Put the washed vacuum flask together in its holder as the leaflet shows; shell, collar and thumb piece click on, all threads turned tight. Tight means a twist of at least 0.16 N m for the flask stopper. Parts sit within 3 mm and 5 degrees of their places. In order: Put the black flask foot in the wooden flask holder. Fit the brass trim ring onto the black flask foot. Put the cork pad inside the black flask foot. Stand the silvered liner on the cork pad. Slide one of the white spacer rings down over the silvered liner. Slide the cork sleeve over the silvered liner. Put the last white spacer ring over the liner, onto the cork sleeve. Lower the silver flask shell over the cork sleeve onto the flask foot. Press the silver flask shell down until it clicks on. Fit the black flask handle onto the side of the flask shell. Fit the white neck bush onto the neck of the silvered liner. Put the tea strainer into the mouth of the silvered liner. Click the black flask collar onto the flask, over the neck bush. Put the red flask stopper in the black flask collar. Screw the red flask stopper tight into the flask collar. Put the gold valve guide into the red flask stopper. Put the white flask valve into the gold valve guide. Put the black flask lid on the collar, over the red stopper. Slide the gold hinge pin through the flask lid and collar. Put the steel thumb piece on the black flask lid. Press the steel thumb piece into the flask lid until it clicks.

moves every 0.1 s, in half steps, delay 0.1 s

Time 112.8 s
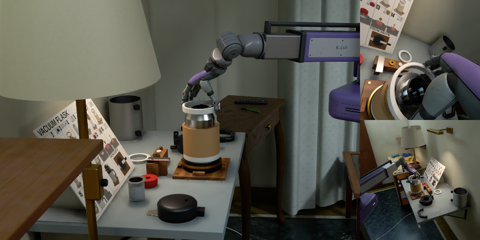C516 R510613687501600500424501565093t515481618i522611615m504612619r487610617l471603597e556565682

R500500504499500502500t499507502r500496501
R498500506498500503500
hold
Rr501499500
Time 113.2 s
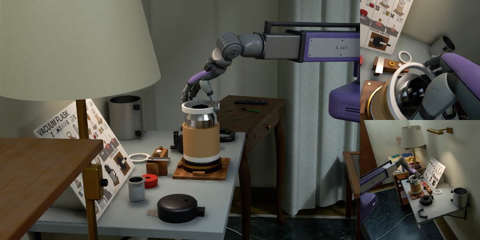C516 R509614688500600499424500565093t516481618i521611615m504612619r487609617l471603597e556566683

hold
hold
R501500503499498502500r501500500
R501502503
R503508502499500502500
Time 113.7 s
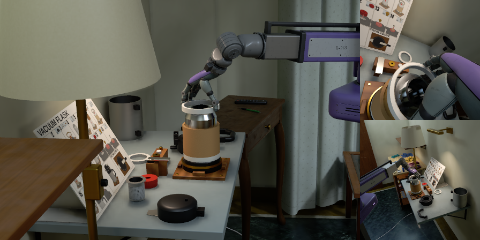C516 R509614688499600498423500564093t516481618i521611615m504612619r488610617l471603597e557566684

R502514501
R502522501
R501526503t498506501r500498501
R501530503
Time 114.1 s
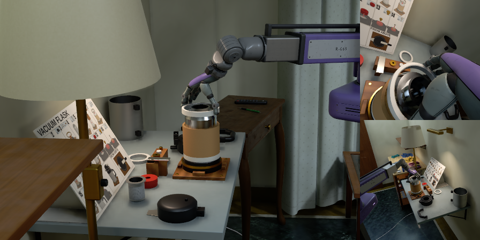C516 R509618688499600498424500565093t516481618i521611615m504612619r488610616l471603597e557570684

R502532501
R502528501
R502522501
R501518503
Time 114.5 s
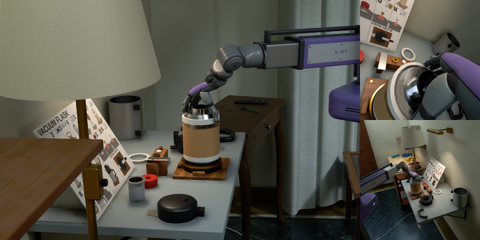C516 R509624688498600498424500565093t516481618i521611615m504612619r488610617l471603597e557575684

R501514503
hold
R502500501
Rr500497501
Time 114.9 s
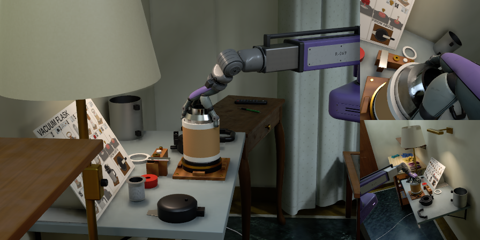C516 R509626688499600498424500565093t516481618i522611615m504612619r488610617l471603597e557576684

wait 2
Rt497503501i500495502m500498500r500499501
Rt500501500i501500500m501500500r500501500
Rt500499500i500501500m500501500l500501500
Rt500499499i500501499m500501499r500501499l500501499
Rt498498499l500502499
Rt499498499i499501499m500501499r500501499l500502499
Rt497495497i499505496m500505496r500505496l500505496
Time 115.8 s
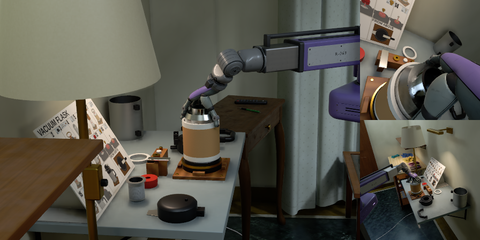C516 R509627688499600498424500565093t515479617i522613613m504614618r487612616l471604597e557577684

Rt499493496i499506495m500506495r500508495l500510492
Rt500494497i500504497m500505496r500507495
hold
R502488501l500502498
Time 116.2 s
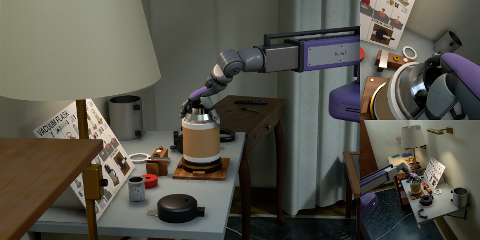C516 R509627688498600498424500565093t513471613i521619609m504619614r487619611l471613590e557577684

R502466501t501501500l500501499
R502446501t501503501
R501434503
R501434503t500503502
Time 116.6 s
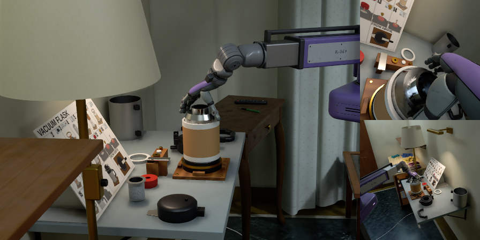C516 R509621688498600498424500565093t515471613i521619609m504620613r487620610l471615588e557572684

R502440501
R502458501
R502478501
hold
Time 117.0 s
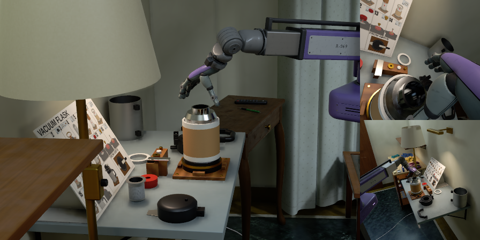C516 R509609688498600498424500565093t515475615i521619609m504620613r487620610l471615588e557562684

hold
hold
R496482510497504505500t500502501i500496503m500497503r500497502l500496503
R490468522494510510500t500506502i500492505m500493505r500494504l500493506
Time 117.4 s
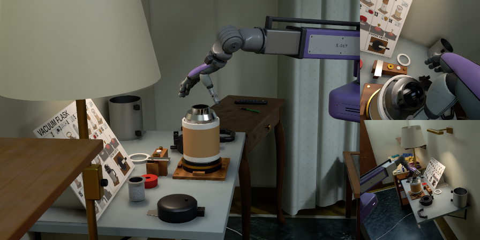C516 R509608688498600498424500565093t515475615i521619609m504620613r487620610l471615588e557562684

R476476553493514515500t500509504i500490507m500490507r500491506l500491508
R460496581493516519500t500509504i500489507m500489507r500490507l500490507
R451510599492518521500t500508504i500489506m500489505r500490506l501491506
R449512603492518521500t500506503i500489505m500489503r500489504l501491505
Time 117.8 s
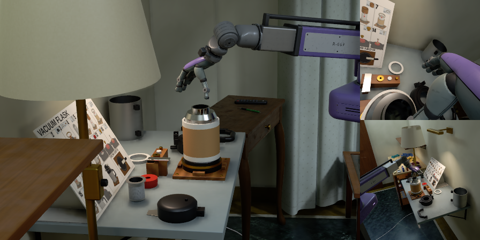C516 R502605700487599493431496572093t515484619i521607617m504609621r487610617l471604597e555560692

R450512601492518521500t500504502i500489503m500489501r500489501l501493504
R451510599492520521500t500505501i500490503m500489500r500489500
R450512601492520521500t500507501i500490502m500489500r500489500
R448512600492518521500t500510500i500498501m500489500r500489500l500498501
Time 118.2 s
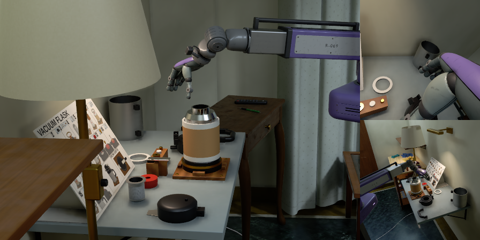C516 R490608723471595489443492582086t515492622i521593622m504594623r487595619l472596601e548566712

R449512598492518521500t500509500i500497501m500489500r500489500l500496502
R451512599492520521500t500509500i500496501m500488500r500489500l500493503
R451510599493520522500t500509500i500491501m500488500r500489500l500492503
R448512600493520522500t500511500i500490500m500488500r500489500l500491503
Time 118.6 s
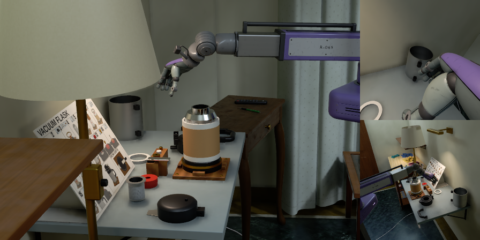C516 R480610740458590488454491588068t515502622i521589623m504581623r487583620l472591604e543570723

R448512600492520521500t500511500i500490500m500489500r500489500l500491503
R448512600493518519500t500510500i500491500m500495500r500489500l500490502
R450514601493518519500t500509500i500490500m500495500r500494500l500490502
R449512598493520522500t500509500i500489500m500496500r500496500l500489501
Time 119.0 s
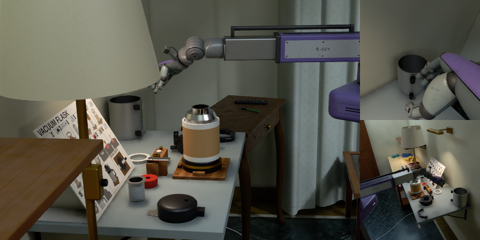C516 R469613761445583489467491594044t515514622i521576623m504570623r487569620l472579607e535575738

R449512598493520522500t500509500i500494500l500491501
R450512596492520521500t500509500i500495500
R450512596492520521500t500501500
R449512598492520521500t500505498i500495499m500498499
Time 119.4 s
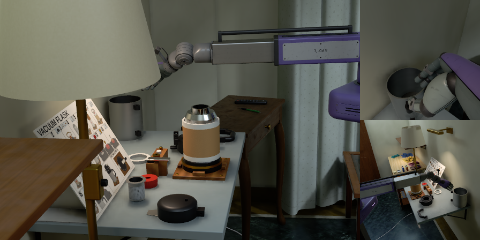C516 R457615781433573493482493598027t515524622i521568623m504566623r487567620l472569608e525581752

R448514597492518521500t500502500i500499500m499500500l500505500
R449514595492518521500t500502500i500499500l500501500
R458522580493518519500t500505499i500498500m500499500l500499500
R470532562494518517500t500501500i500501500m500501500l500503500
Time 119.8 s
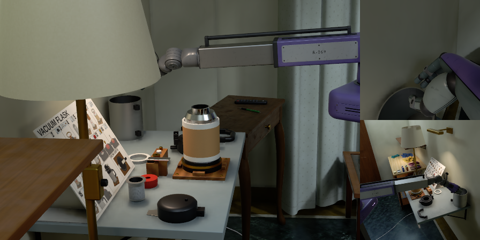C516 R445619802422562498496498600023t515527622i521565623m504566623r487567620l472570608e512589770

R486540534497512512500t500502500i500501500l500501500
R495540511498506506500m500501500l500501500
R502526501
Rl500499500
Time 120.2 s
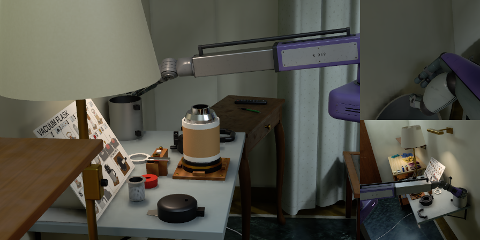C516 R443627807418558502502500600022t515529622i521566623m504566623r487567620l472571608e510597772

hold
hold
Rl500499500
hold
Rl500498500
R504496498
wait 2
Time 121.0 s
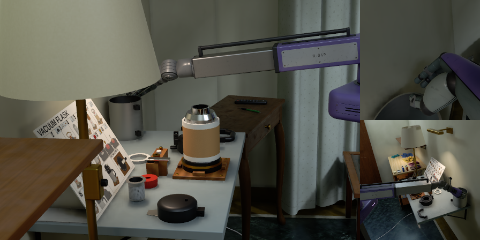C516 R443627807418558502502500600022t515529622i521566623m504566623r487567620l472569608e510598772

hold
R503506499499500502500
R503516499499502502500
R503520499
R503516499
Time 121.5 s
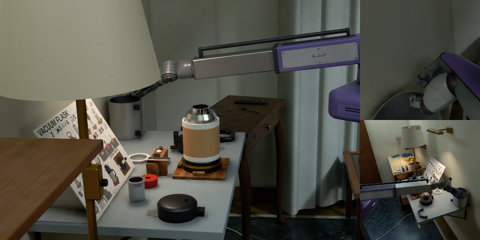C516 R443629807418557502503500600022t515529622i521566623m504566623r487567620l472569608e510599772

R504514500
R504512500
hold
R502500501
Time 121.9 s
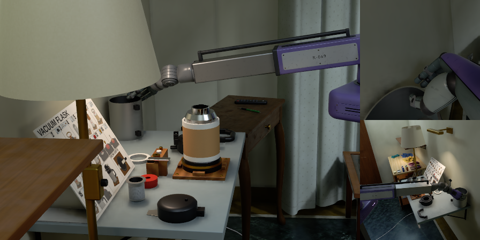C516 R443632806418557502503500600022t515529622i521566623m504566623r487567620l472569608e510603771

hold
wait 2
Rt500503500i500496500m500497500r500496500
Rt500505500i500495499m500495500r500494500l500498500
Ri500495499m500495500r500494500
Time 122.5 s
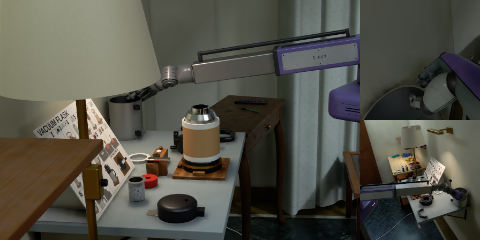C516 R443633807418557502503500600021t515529622i521565623m504566623r487566620l472569608e510603772

Rt500504500i500496499m500495500r500494500
Rt500504500i500499500m500495500r500494500l501497500
Rm500495500r500494500l500494500
Rt499504500m500495500r500494500l500492500
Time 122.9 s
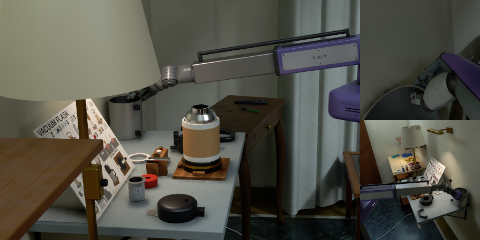C516 R443633807418557502503500600009t516535622i521560622m504559623r487557620l472566608e510603772

Rt499504500i500499500m500495500r500495500l500491499
Rt500504500m500495500l500492499
Rt500504500m500499500
Rt500499500i500497499
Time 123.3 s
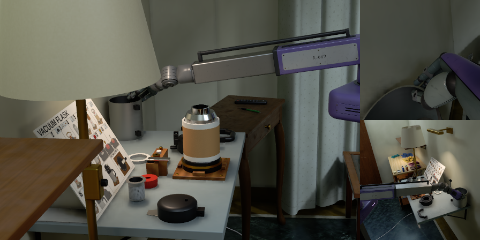C516 R443633807418557502503500600003t515539622i521560622m504554623r487552620l472556607e510603772

Rt500499500i500496499
hold
Ri500502501
hold
Ri500499500
Ri500496499
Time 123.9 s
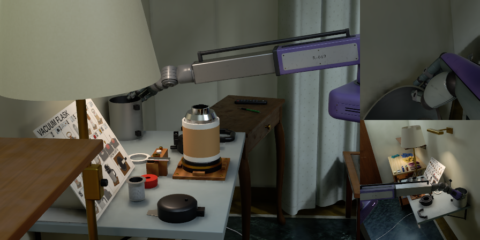C516 R443633807418557502503500600004t515538622i521558622m504555623r487552620l472554607e510603772

hold
Ri500496499
Rt502520491i499491497m501494497r500498500l500498499
Rt506537478i499481492m501488494
Rt509547464i498473486m501484491
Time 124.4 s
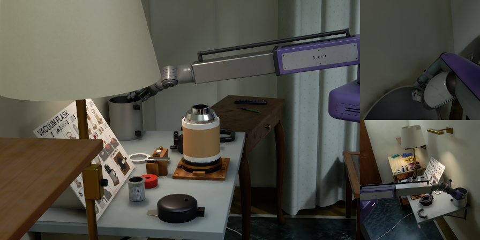C516 R443633807418557502503501600000t515540622i521554621m504554623r487551620l472553607e510603772

Rt509544465r502492496
Rt509543466i500473486m501484491r502491496
hold
Rr501491496
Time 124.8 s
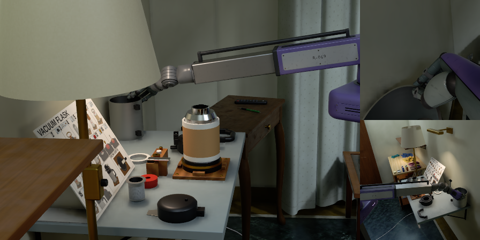C516 R443633807418557502503500600000t516542621i521554621m504553623r488550620l472552606e510603771

hold
R503494499
R504480498500498500500t508543466r502493497
R505464489500494500500
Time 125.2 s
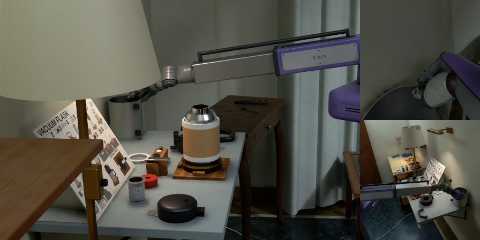C516 R443632806418557502503500600000t516542621i521554621m504553622r487549620l472552606e510602771

R509454468499482502500
R512452444499470502500
R516452430499462502500
R515450424497460501500
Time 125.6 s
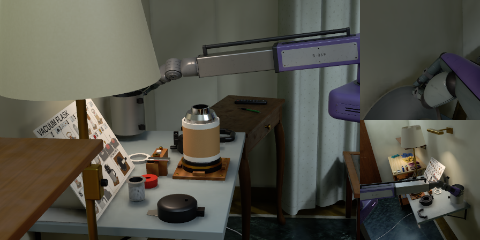C516 R444624798418557490488500599000t516542621i521554621m504553622r487550620l472552606e514597770

R515448424497460501500
R516448423500458500500
R516448423500458500500
R515448424499458502500
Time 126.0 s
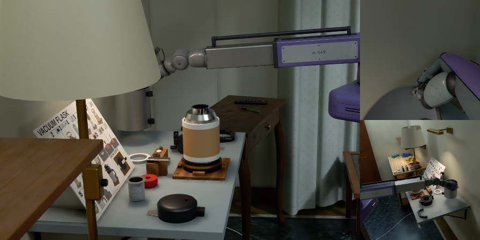C516 R447615781424557468461500592000t516542621i521554621m504553622r487549620l472552606e521588767

R514448421497458501500
R516448423497458501500
R521450423497458501500t507543467
R523448422499456502500
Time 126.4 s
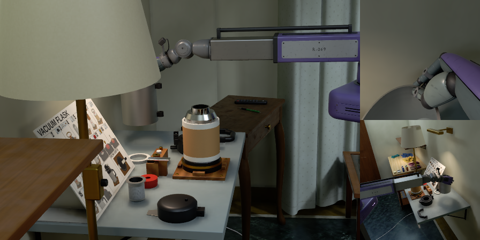C516 R450605765436557448437500578000t516542621i521554621m504553622r487549620l472552606e525580765

R526448422499458502500
R526448422498458499500
R532450421498458499500
R534450420497458501500
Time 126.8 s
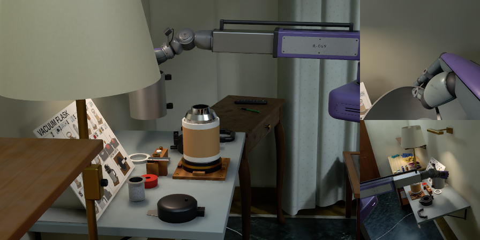C516 R455596748454557432417500556000t515542621i521554621m504553622r487550620l472552606e527572763

R537450419497458501500
R540450419498458499500
R545450418498458499500
R550450418498458499500
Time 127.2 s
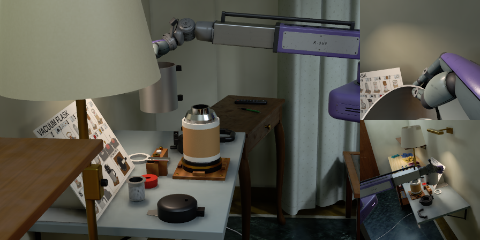C516 R463586731475557422405500531000t515542621i521554621m504553622r487550620l472552606e528564759

R553448417497458501500
R555450417498458499500
R556450415498456499500
R556450415498456499500
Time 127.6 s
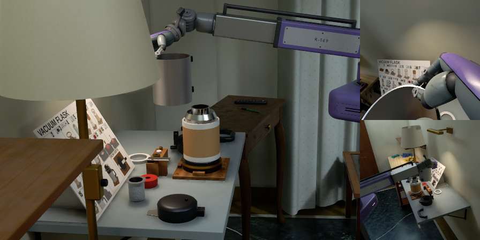C516 R474577714497557418400500503000t515542621i521554621m504553622r487550620l472552606e528556753

R556448415498458499500
R558448416498458499500
R559450414498458499500t506542468m501485492r502492496
R555454417498458499500
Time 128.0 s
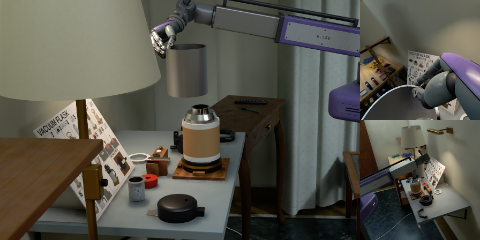C516 R486567696521557421403500474000t515542621i521554621m504553622r487550620l472552606e527548744

R548472429498460499500
R537494443498462499500
R521526466501464498500r502491495
R508550484501470498500
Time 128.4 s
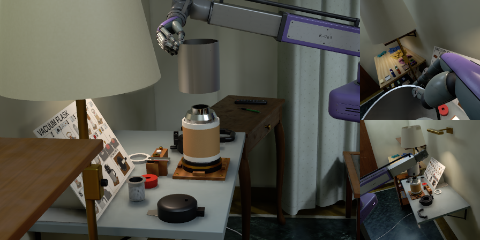C516 R495564682542557429414500449000t515542621i521554621m506553623r488549620l472552606e523543735

R501554498499480497500
R501540503498490499500
R503520502
R503506502
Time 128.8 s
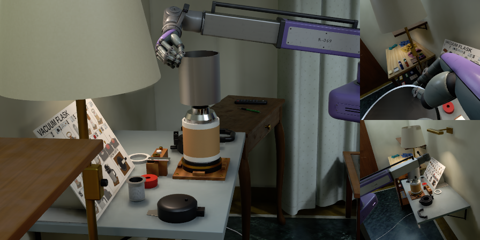C516 R496574682550556434421500439000t515541621i521554621m506553623r488549619l472552606e516552733

hold
R502498501503500499500
hold
hold
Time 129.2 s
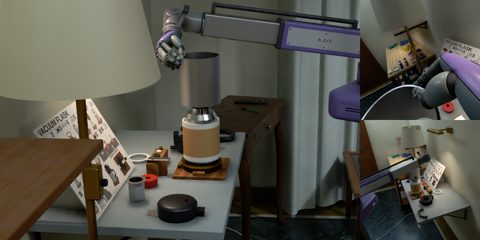C516 R496574682550557435421500439000t515541621i521554621m506553623r488549619l472552606e516553733

R504508500500498500500
R504520500500496500500
R503534499
R502542501
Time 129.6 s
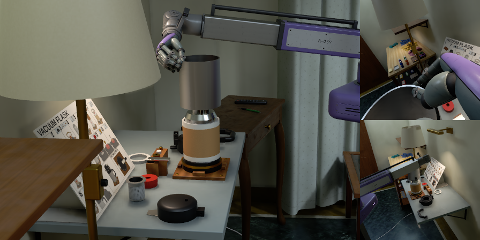C516 R496577682551557436422500438000t515541621i521554621m506553623r488549619l472552606e516554733

R503544502503500499500
R503538502
R502522501
R502506501500500500500m500484491r501492496
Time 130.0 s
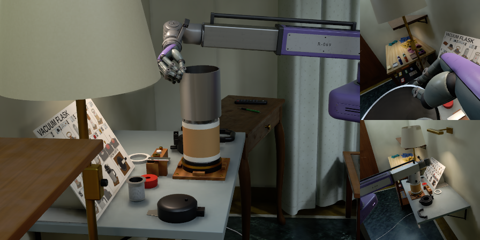C516 R496586682552557436422501437000t515541621i521554621m506553623r488549619l472552606e516562733

hold
hold
R503500499m502486492
R503504499500500500500
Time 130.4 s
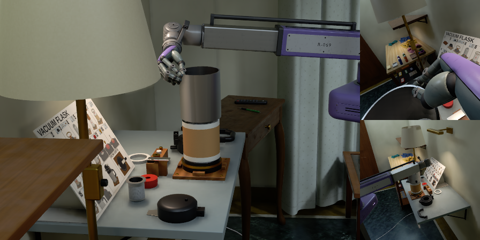C516 R496587682552557436422500437000t515541621i521554621m503552623r488549619l472552606e516563733

R503510502
R503518502
R502530501
R502542501
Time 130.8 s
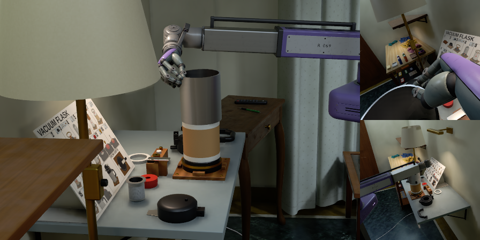C516 R496589682551557436422500438000t516542621i521554621m501552622r488549619l472552606e516565733

R503562499t507544465i498474487r501495498
R504570498
R504580498
R496500500
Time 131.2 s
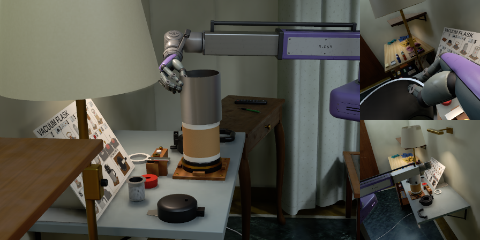C516 R496594682551558437422500438000t526542621i521553621m502551622r488548619l472552606e515570733

R497500501498500499500
R500502500497500498500
hold
hold
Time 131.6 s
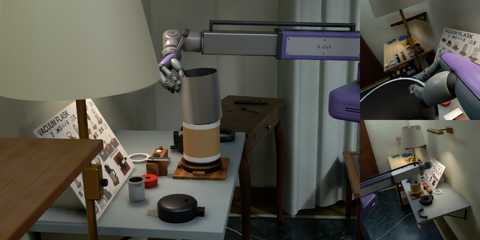C516 R495593682551558437422500437000t525543620i521554621m502552622r488547618l472552606e515568733

hold
R504500500
R503498502
Rt501542466i498474486
R504498500498500499500t499525486i499486494m503493496r500498499
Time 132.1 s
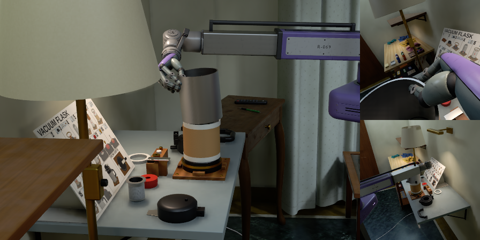C516 R495593682551558436422500437000t524543620i521554621m502552622r488548619l472552606e515568733

Rt500499500i500499500m500499500r500499500
R503498499i501500500m500501500r500501500l500501500
Rt500499500i501500500
Ri500501500m500501499r500501500l499502500
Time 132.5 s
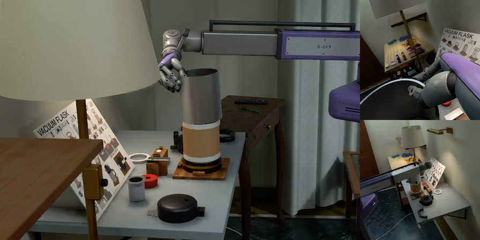C516 R495593682551558436422500437000t525540621i521555621m502553622r488548619l472552606e515568733

Rt499501499m499501499r500502500l499502500
Rt499497499i500505501m499505500r500504499l499505501
Rt495494499i500507501m500508500r500509500l499510502
Rt493494501i500505501m502507501r500507501l499510502
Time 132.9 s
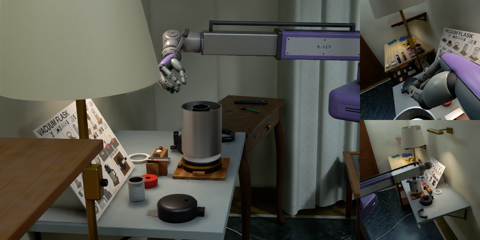C516 R495593682551557436422500437003t524539621i521558622m501556622r488551618l471556607e515569733

Rt493496501r500509501l501508501
Rt495498501m502501500
Rm501500500l502501500
R504494500m501500500l501499500
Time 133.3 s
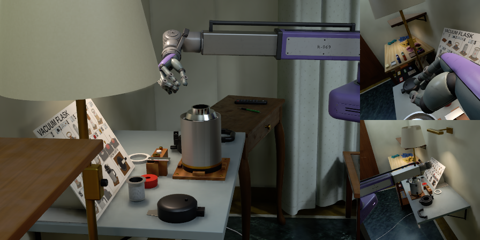C516 R495593682551557436422500437013t517533622i521562623m503562622r488561619l471565608e515569733

R506488502500502500500t499500500
R507484500
R507482500500502500500
R507482500500502500500
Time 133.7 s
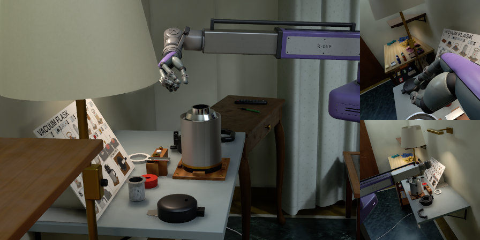C516 R496591682551557436421500438014t515533622i521562623m504562623r488562619l472564608e516567733

R506482502498502499500
R504486500498502499500
hold
hold
